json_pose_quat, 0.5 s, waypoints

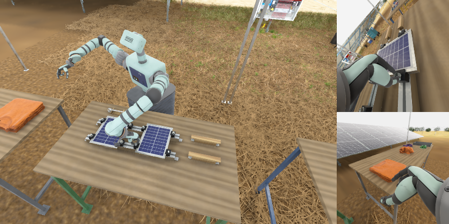R 517 -471 191, 49 50 -71, 71 -70 -1, 35, tips 13 7 105, 13 71 105, 5 36 62. L 486 386 80, -5 1 -100, 89 -45 -5, 2, tips 14 -30 104, 13 -50 105, 6 -38 52. Base. Camera 821 941 966, -54 -47 -70, -67 74 3
{"right": {"position": [0.517, -0.471, 0.191], "rotation": [0.149, -0.854, -0.358, -0.348], "gripper": 0.035, "thumb": [0.013, 0.007, 0.105], "index": [0.013, 0.071, 0.105], "middle": [0.005, 0.036, 0.062]}, "left": {"position": [0.486, 0.386, 0.080], "rotation": [0.018, -0.851, -0.524, 0.016], "gripper": 0.002, "thumb": [0.014, -0.030, 0.104], "index": [0.013, -0.050, 0.105], "middle": [0.006, -0.038, 0.052]}, "base": [0.000, 0.000, 0.000]}

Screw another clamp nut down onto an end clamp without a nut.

{"right": {"position": [0.517, -0.472, 0.190], "index": [0.013, 0.072, 0.105], "middle": [0.005, 0.037, 0.062]}, "left": {"position": [0.484, 0.386, 0.080], "rotation": [0.024, -0.997, -0.072, 0.004], "gripper": 0.000, "thumb": [0.014, -0.040, 0.100], "index": [0.015, -0.038, 0.100], "middle": [0.006, -0.037, 0.053]}}
